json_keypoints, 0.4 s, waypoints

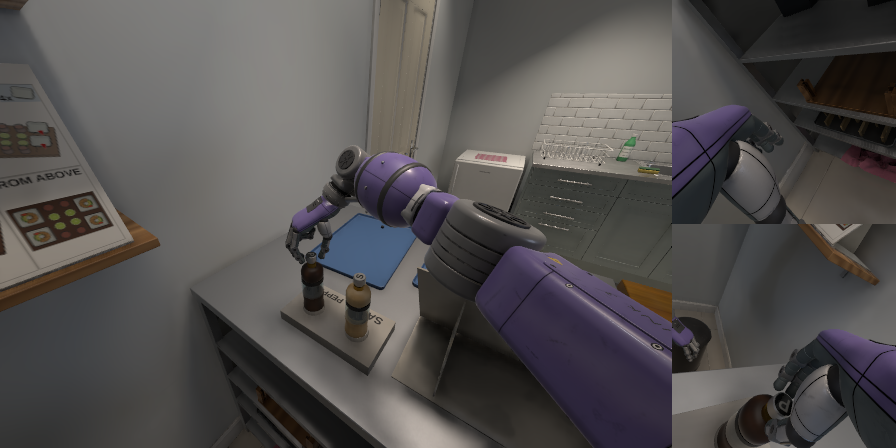R 594 2 1098, 0 0 -100, -9 100 0, 31, tips 15 24 124, 24 70 125, 7 70 125, -10 40 66. L 303 200 654, 0 -1 -100, -96 -30 0, 96, tips 15 12 123, 21 -106 124, 4 -106 125, -13 -107 122. Base. Head -6 29. Camera 130 -9 1430, 87 -9 -48, -10 -100 0
{"right": {"points": [593.5, 1.1, 1217.9, 596.3, -23.6, 1097.8, 591.6, 26.8, 1098.0], "thumb": [14.5, 24.4, 124.5], "index": [24.0, 69.9, 125.2], "middle": [6.6, 70.2, 125.5], "ring": [-9.8, 40.2, 65.8]}, "left": {"points": [303.3, 200.3, 774.4, 248.1, 182.4, 654.4, 358.9, 216.7, 654.4], "thumb": [15.0, 12.0, 123.1], "index": [21.1, -105.7, 124.2], "middle": [4.0, -106.2, 125.3], "ring": [-12.5, -106.9, 121.6]}, "base": [0.0, 0.0, 0.000], "head": [-0.099, 0.498]}

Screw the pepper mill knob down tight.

{"right": {"points": [593.5, 1.2, 1217.9, 595.8, -18.1, 1097.8, 592.1, 21.2, 1097.9], "thumb": [14.6, 29.4, 124.5], "index": [24.0, 59.9, 125.2], "middle": [6.6, 65.2, 125.5], "ring": [-10.0, 40.4, 65.4]}, "left": {"index": [21.1, -105.6, 124.2]}, "base": [-0.2, 0.0, 0.000], "head": [-0.097, 0.496]}
